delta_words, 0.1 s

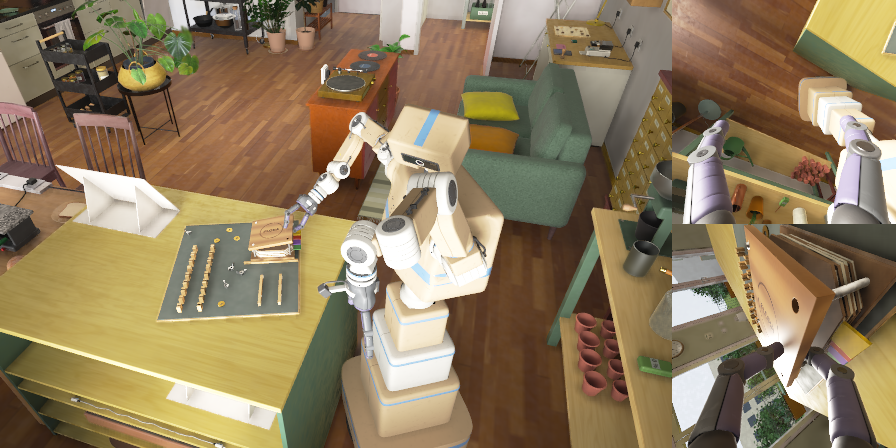R -207 1133 1389, -68 51 -52, 57 82 6, 9, tips 0 -7 145, 0 18 147. L 41 798 639, 0 100 0, -22 0 98, 126, tips 0 75 146, 0 -74 147. Base. Camera 1241, -1 63 78, 100 1 0

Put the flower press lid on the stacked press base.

R down 6 tipaway 0 close 9t500503499i500491496 L right 0 tipaway 0 B500500500
